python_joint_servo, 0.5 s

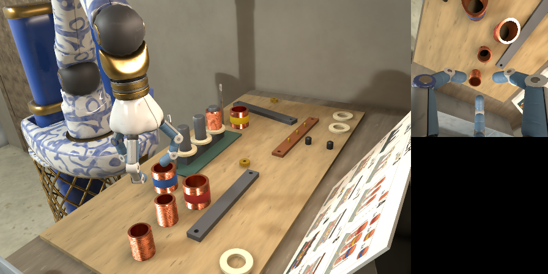R joints 12 23 -4 94 2 63 -26, 514 -118 158, 0 0 -100, 98 18 0, 51, tips 0 -33 134, 29 17 134, -29 17 134. Torso joints 531. Base. Camera 993 -407 498, -65 60 -46, 71 70 -9
arm.servo_j([0.209, 0.405, -0.062, 1.645, 0.031, 1.098, -0.461])
arm.gripper.move(0.051)
arm.move_thumb(0.000, -0.033, 0.134)
arm.move_index(0.029, 0.017, 0.134)
arm.move_middle(-0.029, 0.017, 0.134)
torso.move(0.531)
base.move(0.000, 0.000, 0.000)

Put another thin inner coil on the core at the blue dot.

arm.servo_j([0.301, 0.594, -0.074, 1.530, 0.049, 1.015, -0.567])
arm.move_thumb(0.000, -0.034, 0.135)
